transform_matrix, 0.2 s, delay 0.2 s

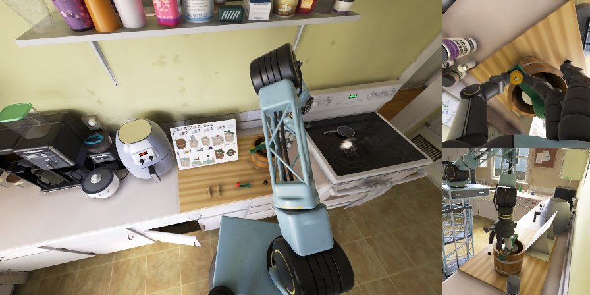R 750 -100 217, -3 1 -100, -96 28 3, 24, tips 0 -25 176, 30 95 176, 0 23 179, -30 95 176. Camera 14 213 1027, 60 8 -80, 13 -99 0
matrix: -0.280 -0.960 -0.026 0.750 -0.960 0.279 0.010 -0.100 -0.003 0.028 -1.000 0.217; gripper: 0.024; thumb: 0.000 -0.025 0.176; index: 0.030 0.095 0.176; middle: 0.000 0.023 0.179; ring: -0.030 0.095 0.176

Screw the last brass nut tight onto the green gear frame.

matrix: 0.419 -0.907 -0.027 0.750 -0.908 -0.419 -0.010 -0.100 -0.002 0.028 -1.000 0.217; gripper: 0.028; thumb: 0.000 -0.027 0.176; index: 0.030 0.096 0.175; middle: 0.000 0.024 0.179
